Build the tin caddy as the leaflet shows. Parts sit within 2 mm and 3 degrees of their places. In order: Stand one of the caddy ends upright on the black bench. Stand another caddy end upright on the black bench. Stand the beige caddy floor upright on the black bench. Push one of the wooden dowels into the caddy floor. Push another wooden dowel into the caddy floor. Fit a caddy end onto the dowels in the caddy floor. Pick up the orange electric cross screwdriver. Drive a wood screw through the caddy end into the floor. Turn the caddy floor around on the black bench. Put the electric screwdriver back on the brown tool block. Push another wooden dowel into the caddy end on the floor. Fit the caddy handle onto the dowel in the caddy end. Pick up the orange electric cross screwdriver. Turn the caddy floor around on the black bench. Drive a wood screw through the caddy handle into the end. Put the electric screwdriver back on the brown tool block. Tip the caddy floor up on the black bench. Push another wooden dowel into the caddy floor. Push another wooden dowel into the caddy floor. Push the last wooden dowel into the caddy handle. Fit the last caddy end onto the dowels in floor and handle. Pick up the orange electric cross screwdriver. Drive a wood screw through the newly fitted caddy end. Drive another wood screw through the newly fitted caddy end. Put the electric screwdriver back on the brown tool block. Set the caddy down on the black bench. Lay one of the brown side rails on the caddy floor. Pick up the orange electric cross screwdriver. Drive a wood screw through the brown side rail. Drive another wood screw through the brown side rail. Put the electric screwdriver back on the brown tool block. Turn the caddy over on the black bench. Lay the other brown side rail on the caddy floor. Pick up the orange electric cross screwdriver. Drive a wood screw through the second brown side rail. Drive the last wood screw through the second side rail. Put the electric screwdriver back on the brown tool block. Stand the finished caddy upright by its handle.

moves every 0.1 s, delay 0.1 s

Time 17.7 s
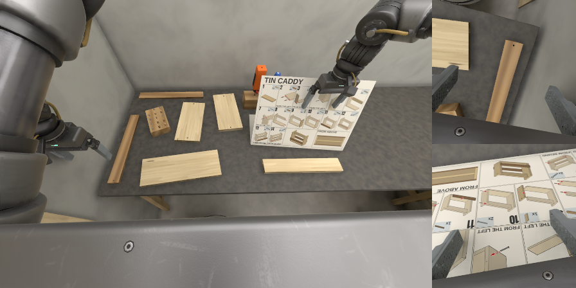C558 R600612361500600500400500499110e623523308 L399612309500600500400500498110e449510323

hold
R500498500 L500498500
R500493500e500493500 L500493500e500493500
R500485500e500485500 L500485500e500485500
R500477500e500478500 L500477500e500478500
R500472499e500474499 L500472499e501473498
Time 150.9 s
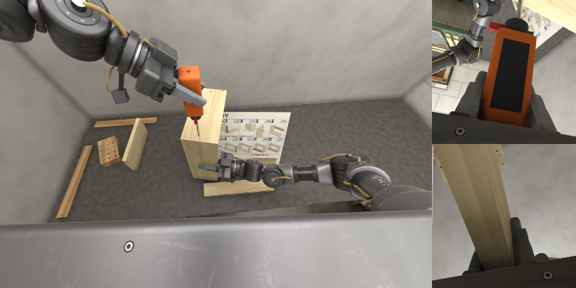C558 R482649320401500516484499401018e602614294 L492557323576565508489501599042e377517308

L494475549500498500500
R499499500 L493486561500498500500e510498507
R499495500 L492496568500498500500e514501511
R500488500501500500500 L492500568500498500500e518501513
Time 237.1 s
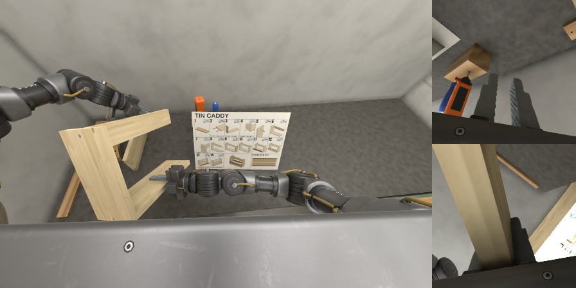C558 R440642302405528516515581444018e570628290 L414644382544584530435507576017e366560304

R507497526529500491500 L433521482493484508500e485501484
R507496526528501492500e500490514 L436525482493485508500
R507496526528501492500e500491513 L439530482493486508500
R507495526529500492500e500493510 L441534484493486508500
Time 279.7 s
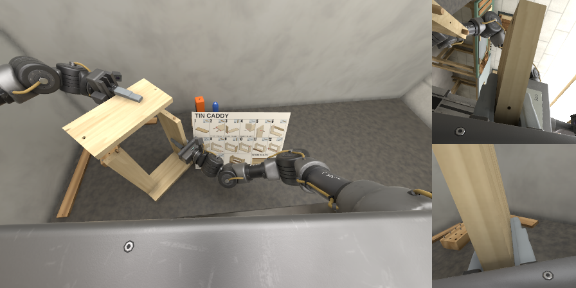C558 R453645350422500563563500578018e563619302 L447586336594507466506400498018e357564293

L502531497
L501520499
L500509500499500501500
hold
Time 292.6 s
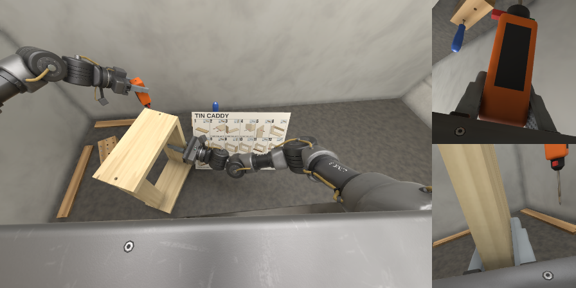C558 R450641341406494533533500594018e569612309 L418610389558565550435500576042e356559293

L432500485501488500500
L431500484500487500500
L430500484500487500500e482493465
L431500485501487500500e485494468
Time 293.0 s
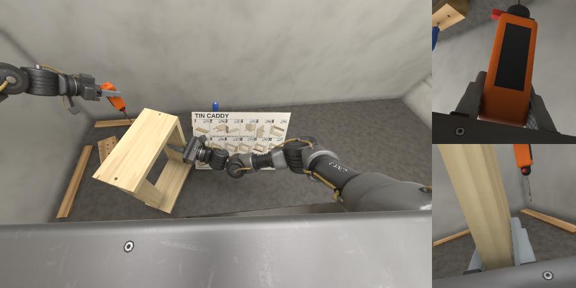C558 R450641341406494533533500594018e568612309 L390610383549564559423500563042e347558278

L432503485501487500500e487495472
L435511485500487500500
L441520486500488500500
L455530490500490500500
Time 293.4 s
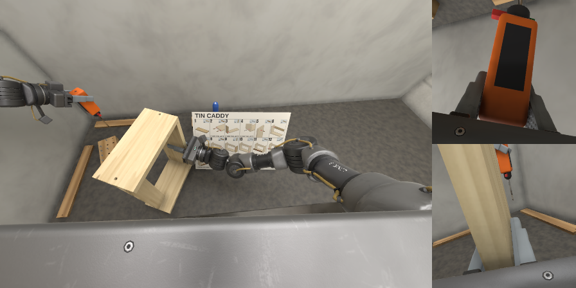C558 R450641341406494533533500594018e569612309 L360615378537564568412500547042e343557268

L473534494501492500500
L489529497
L498520498
L502509499
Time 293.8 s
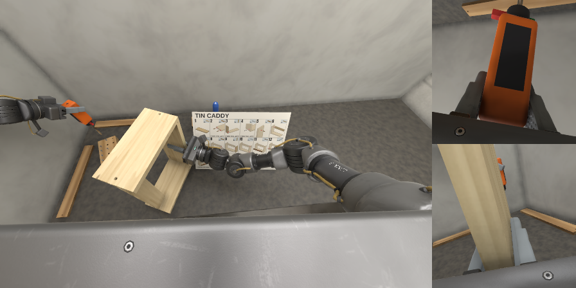C558 R450641340406494533533500594018e569612309 L353626376532563571409500541042e344562267

hold
hold
hold
hold
hold
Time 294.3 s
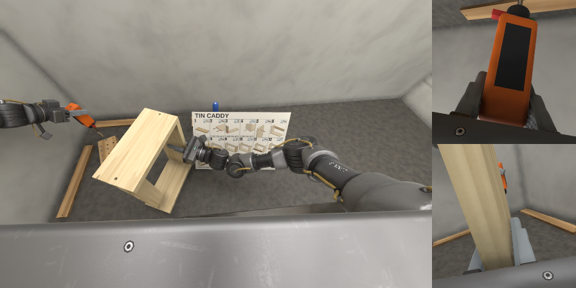C558 R450641341406494533533500594018e569612309 L353628376532563571409500541042e344562268

R501498500 L502498499
hold
hold
R501497499
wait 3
R501500499496500502500
R501503499
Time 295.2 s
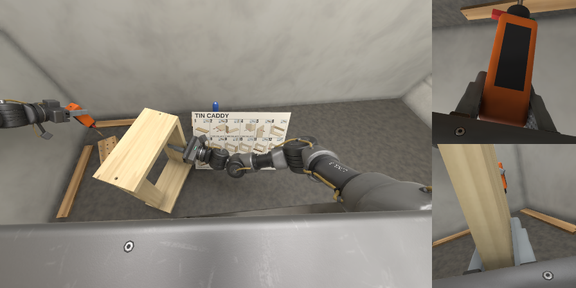C558 R450641341406494533533500594018e569612309 L353628376532563571409500541042e344562268

R500506499
R500507500497500501500
R500505499
R501503500
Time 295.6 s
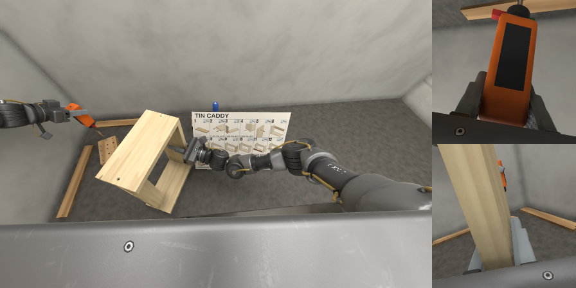C558 R450644341406495533533501594018e567614308 L353628376532563571409500541042e344562268

R501501499
hold
hold
hold
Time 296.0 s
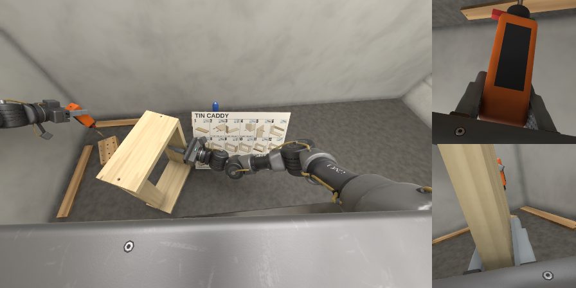C558 R450644341406494533533501594018e567614308 L353628376532563571409500541042e344562268

L500500499
L499501498
L499504499
L499505499
L500505499
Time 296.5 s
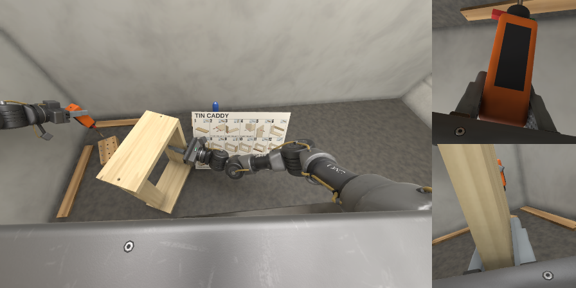C558 R450644341406494533533501594018e567614308 L353629376532563571409500541042e344563268

L500503499
L500501500
hold
hold
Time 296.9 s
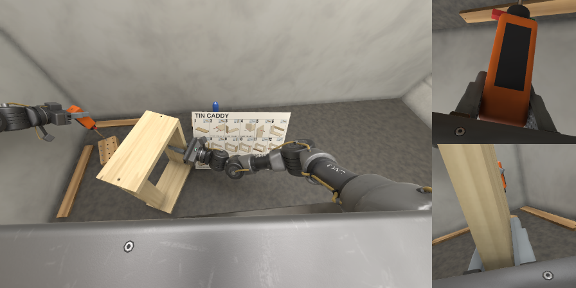C558 R450644341406494533533501594018e567614308 L352631376532563571409500541042e344564268

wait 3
L500499500
hold
hold
L501499500
hold
hold
L500497500
L500495500
L500492500
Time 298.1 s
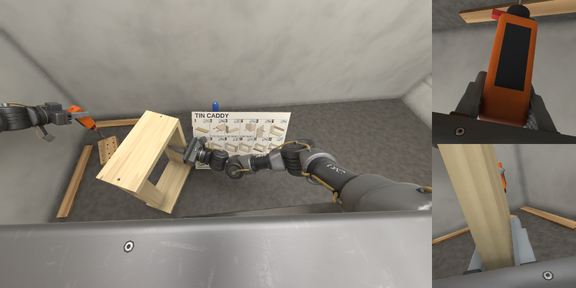C558 R450644341406494533533501594018e567614308 L352630376532563571409500541042e344563268

L501490499
L501491500
L500493500501500500500
L500496500
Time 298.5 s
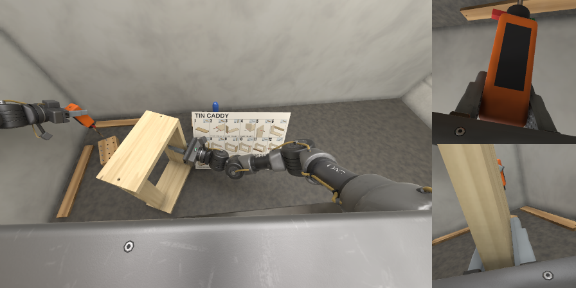C558 R450644341406494533533501594018e567614308 L352627376532563571409500541042e343562268

hold
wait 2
L501499499
L501500498
L502502497
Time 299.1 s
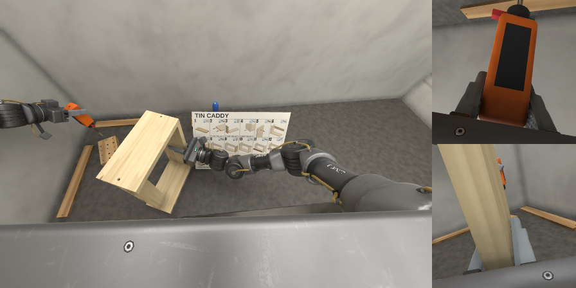C558 R450644341406494533533501594018e567614308 L353627376532562571409500541042e343562267

L502504497
L502505498
L501504499
L501503500
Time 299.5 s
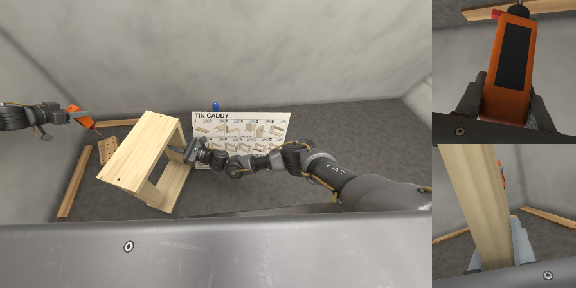C558 R450644341406494533533501594018e567614308 L353629375532562571409500541042e343563267

L501502500
hold
hold
L500499500
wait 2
L500497499
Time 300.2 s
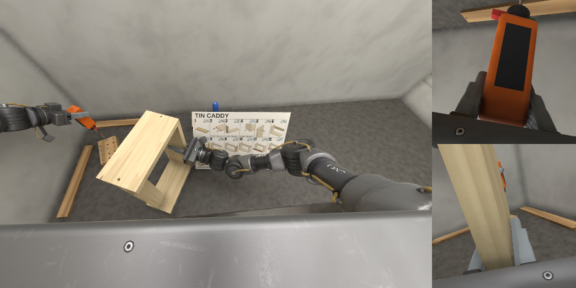C558 R450644341406494533533501594018e567614308 L353630375532562571409500541042e343563267

L500494499
L500491500
L501491500
L501492500
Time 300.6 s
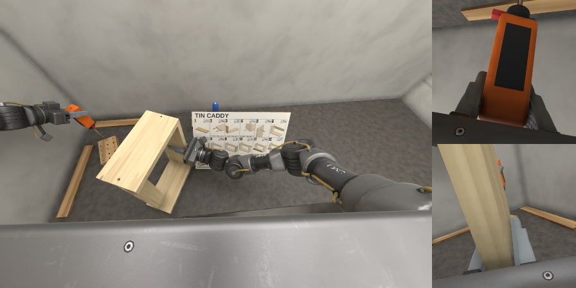C558 R450644341406494533533501594018e567614308 L353628375532562571409500541042e343562266

L501493500
L500495500
hold
hold
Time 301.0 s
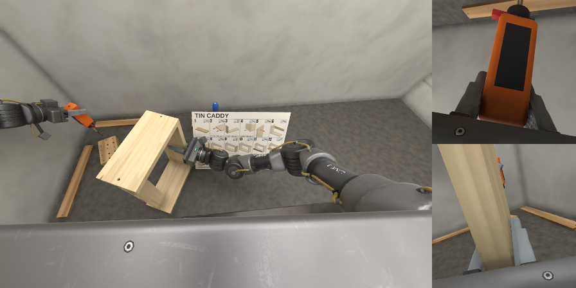C558 R450644341406494533533501594018e567614308 L353626375532562571409500541042e343562266

hold
L501500499
L502501499
L502502498
L502504498
L502505499
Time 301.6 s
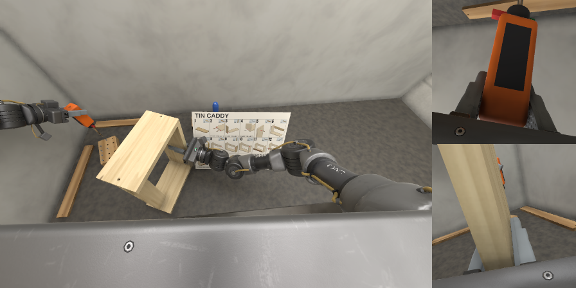C558 R450644341406494533533501594018e567614308 L354627375532562571409500541042e343562266

L502505500
L501503500
L500502499
hold
